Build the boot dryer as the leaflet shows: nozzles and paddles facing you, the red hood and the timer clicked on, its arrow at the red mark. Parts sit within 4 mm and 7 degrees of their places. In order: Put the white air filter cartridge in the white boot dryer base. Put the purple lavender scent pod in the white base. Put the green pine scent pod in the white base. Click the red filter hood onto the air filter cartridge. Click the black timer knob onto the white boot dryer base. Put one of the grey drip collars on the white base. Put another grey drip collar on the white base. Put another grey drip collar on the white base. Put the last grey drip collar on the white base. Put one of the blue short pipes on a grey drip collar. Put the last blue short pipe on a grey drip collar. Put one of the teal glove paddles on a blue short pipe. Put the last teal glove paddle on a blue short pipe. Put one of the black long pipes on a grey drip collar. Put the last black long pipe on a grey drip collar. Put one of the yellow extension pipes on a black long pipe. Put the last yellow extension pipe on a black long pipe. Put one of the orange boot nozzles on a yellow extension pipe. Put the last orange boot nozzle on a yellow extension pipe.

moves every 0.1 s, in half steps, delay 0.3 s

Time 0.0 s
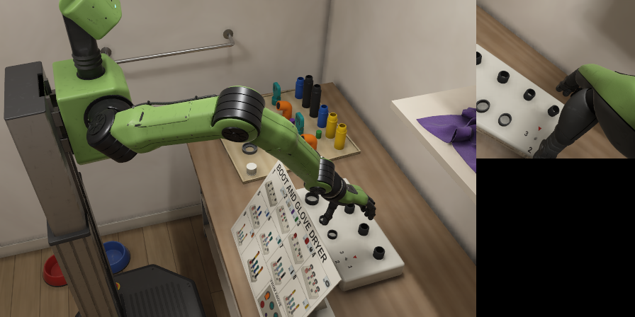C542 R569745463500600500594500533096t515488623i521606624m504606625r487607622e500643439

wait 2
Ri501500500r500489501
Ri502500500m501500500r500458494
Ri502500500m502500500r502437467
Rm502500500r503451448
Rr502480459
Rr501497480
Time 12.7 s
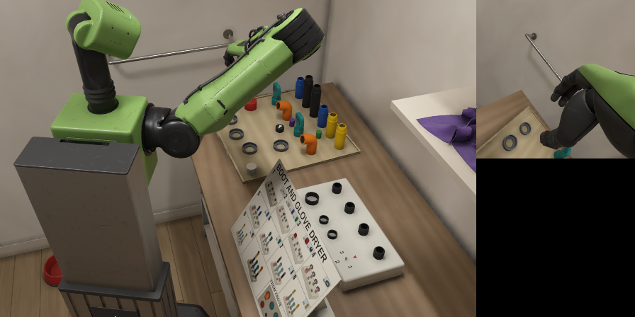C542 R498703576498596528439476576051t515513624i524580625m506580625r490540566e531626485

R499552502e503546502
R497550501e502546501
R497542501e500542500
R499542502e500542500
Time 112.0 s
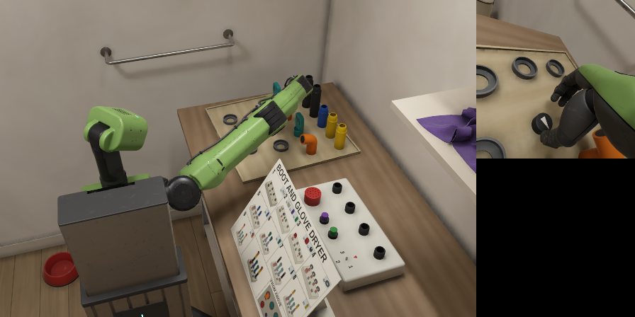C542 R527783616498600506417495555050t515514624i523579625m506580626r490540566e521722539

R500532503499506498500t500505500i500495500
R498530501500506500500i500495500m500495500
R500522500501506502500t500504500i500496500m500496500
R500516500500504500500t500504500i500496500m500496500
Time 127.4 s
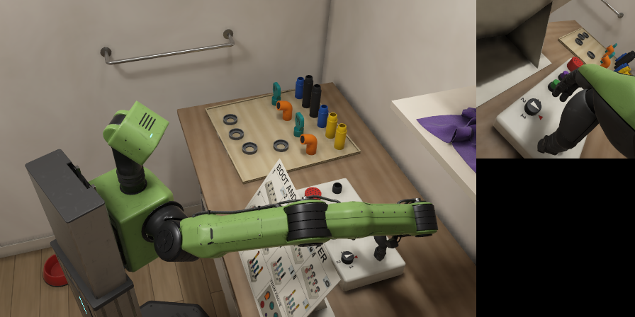C542 R585762452498600499447500585073t515503625i524591625m507591625r490540566e535698417

hold
hold
B500500504
B500500512
B500500521
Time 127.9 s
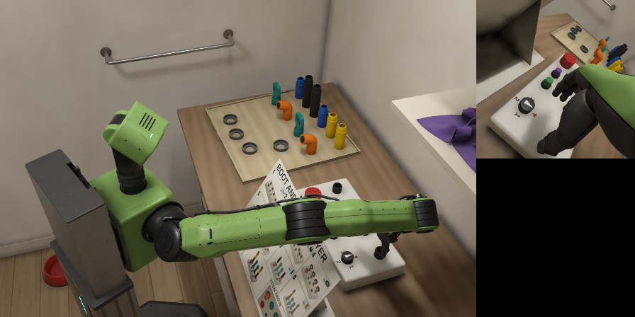C542 R586760452499600498451501587074t515502625i524591625m507591625r490540566e534697417

R499500504 B500500530
B500500538
R498500502 B500500546
B500500552
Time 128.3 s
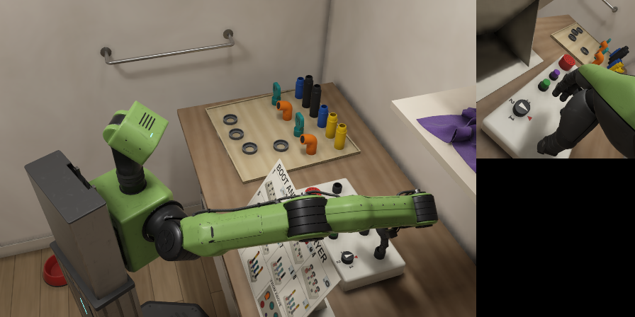C542 R586760458499600498448501586074t515502625i524591625m507591625r490540566e536697420

B500500559
B500500564
R498500502 B500500569
B500500573
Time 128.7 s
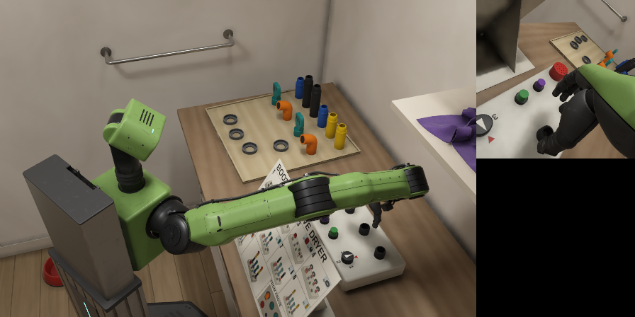C542 R585760480500600498437501578074t515502625i524591625m507591625r490540566e540697436

B500500577
B500500579
B500500581
B500500581
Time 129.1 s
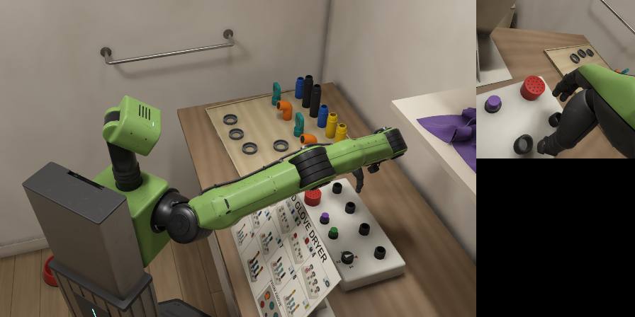C542 R576760514500600498422501563074t515502625i524591625m507591625r490540566e542697461

B500500581
B500500580
B500500578
B500500574
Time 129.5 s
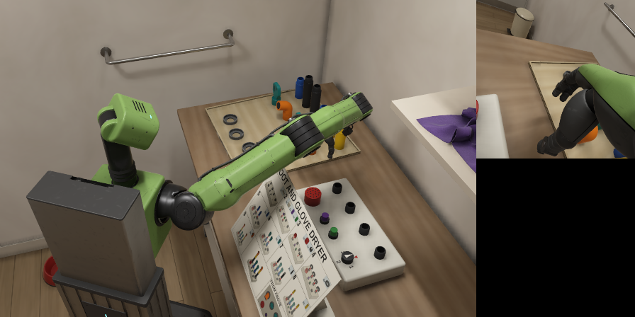C542 R558760550500600498409501542074t515502625i524591625m507591625r490540566e538697490

B500500570
B500500565
B500500559
B500500553
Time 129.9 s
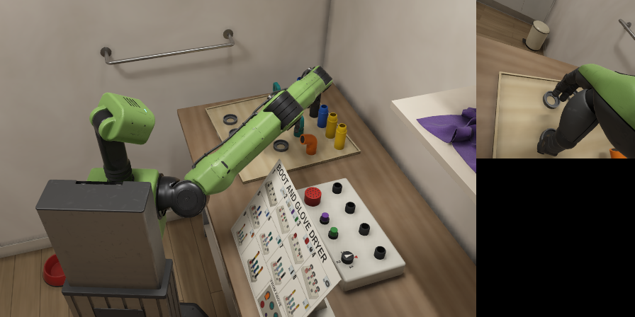C542 R533760580501600498402501519074t515502625i524591625m507591625r490540566e527697517

B500500546
B500500539
B500500531
R502500499 B500500522
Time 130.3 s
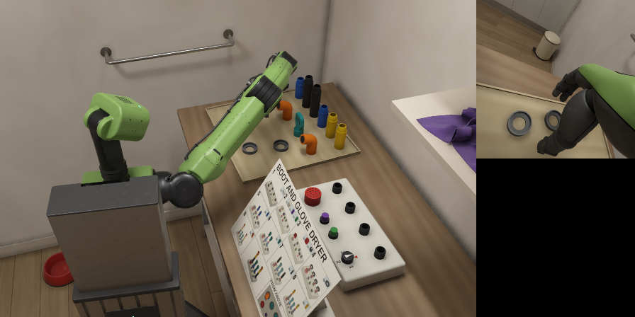C542 R509760598501600498400501501074t515502625i524591625m507591625r490540566e514697535

B500500513
R504500499 B500500505
hold
hold
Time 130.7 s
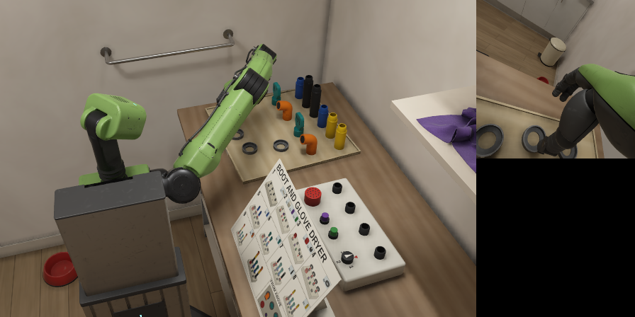C542 R495760606502600498400501491074t515502625i524591625m507591625r490540566e506697544

hold
hold
R502518503497508500500
R505540506496518498500
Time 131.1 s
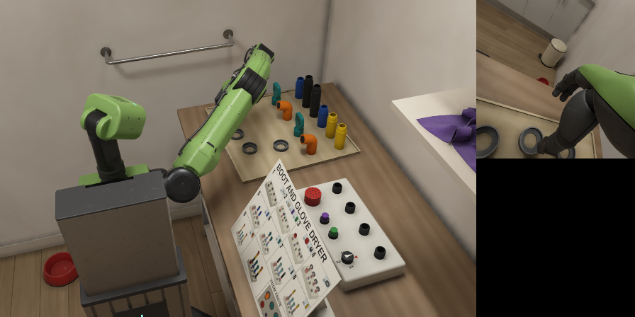C542 R494760606501600499400501490074t515502625i524591625m507591625r490540566e506697545

R506552511496528498500
R505552514496534498500
R505548514496536498500
R504544515499534498500
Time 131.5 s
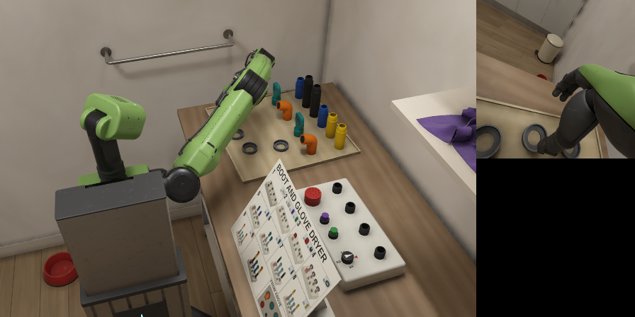C542 R495766607502600496400502499074t515502625i524591625m507591625r490540566e507699545

R501540514497532500500
R500534510497528500500
R499530506498522501500
R498526501498514501500
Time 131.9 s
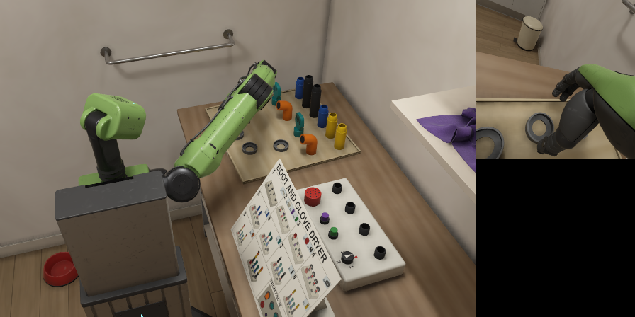C542 R496776610502600493403503525074t515502625i524591625m507591625r490540566e510702545

R498514501500508500500
R498504501500502500500
hold
hold
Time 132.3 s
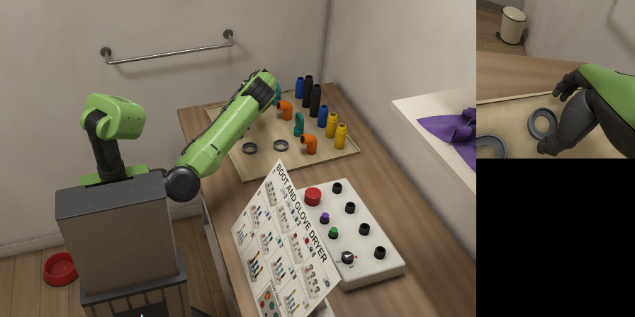C542 R495783611500600491408504539074t515502625i524591625m507591625r490540566e512704544

hold
hold
R497498500
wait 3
R498514501500506500500
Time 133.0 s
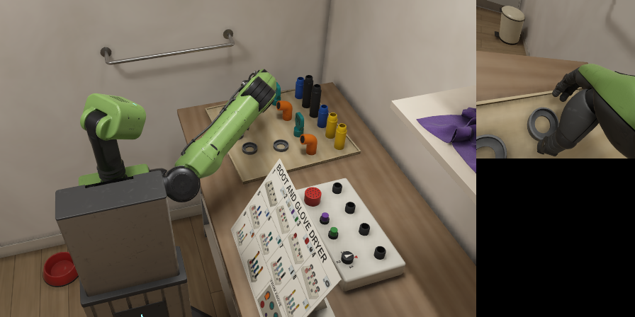C542 R495783611500600491408503539074t515502625i524591625m507591625r490540566e512704544

R498528501500512500500t500504500i500496500m500496500
R500534500500514500500i500495500m500495500
R500532500500514500500t500504500i500495500m500495500
R500524500500512500500t500504500i500495500m500495500
R500516500500508500500t500504500i500495500m500495500
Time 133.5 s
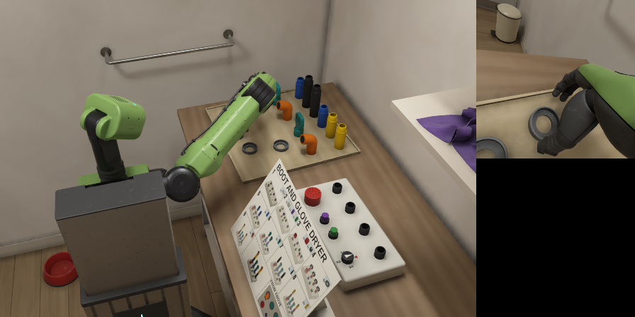C542 R495786611500600491410504544072t515503625i524590625m507590625r490540566e512705544

R500508500t500504500i500495500m500495500
Rt500504500i500495500m500495500
Rt500504500i500495500m500495500
Rt500499500i500495500m500495500
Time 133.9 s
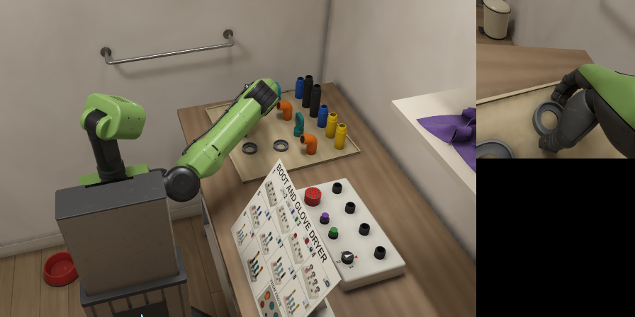C542 R495791611499600491414504551060t515508625i524583625m507584625r490540566e514707544

R500496500t500502500i500499500m500499500
R497478500500492500500t501509500i499498500m499498499r500500499
R494456499500488503500t501516498i499496499m499496498r500500497
R488432504500494507500t501516498i499494499m500494498
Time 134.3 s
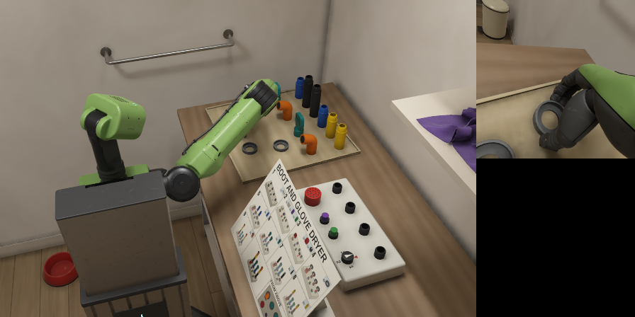C542 R495791611499600491414504551054t515509625i524578626m507578626r490540566e514707544

R482416509502504509500t500515498i500492499m500491498r500500497
R482414516502510506500i500491499r500500497
R487420520502510503500
R490432520504506499500i499492499r500500497
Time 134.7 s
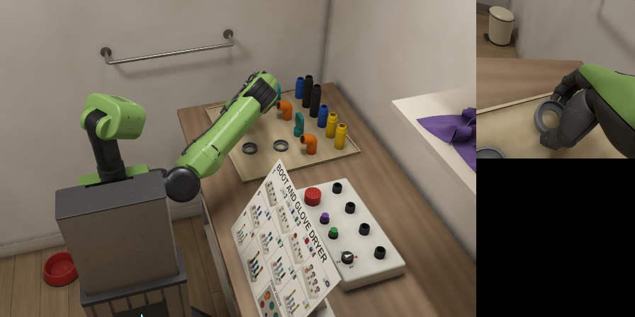C542 R493780612496600491412500547052t515513624i524579625m506579625r490540563e513704543

R492448516503504498500
R496472508r500501497
hold
R501500502
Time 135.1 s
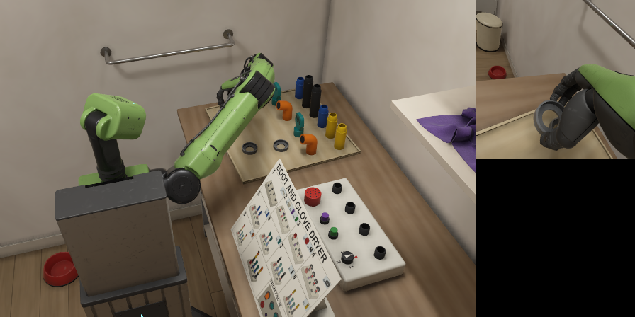C542 R490764616494600494415498552051t515512624i524578625m506579625r490540559e511697541

Rr500501499
hold
B500500496
B500500489
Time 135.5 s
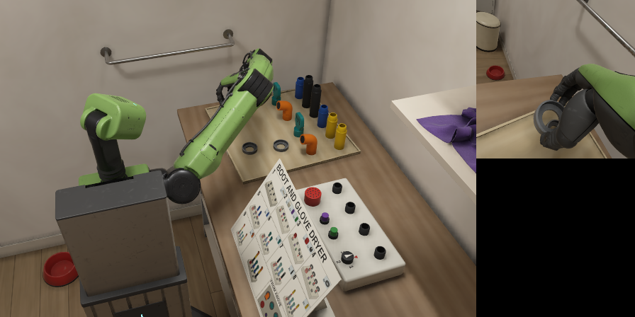C542 R490762617494600494415498553051t515512624i524578625m506579625r490541557e510696541

B500500479
B500500470
R502498499 B500500462
B500500455
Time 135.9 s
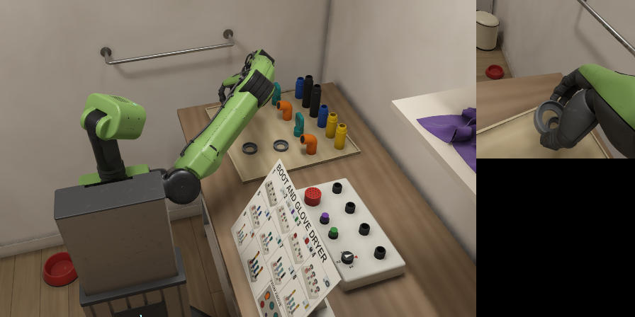C542 R493762616494600494416498555051t515512624i524578625m506579625r490542556e511696539

B500500448
B500500442
R501500499 B500500436
B500500431
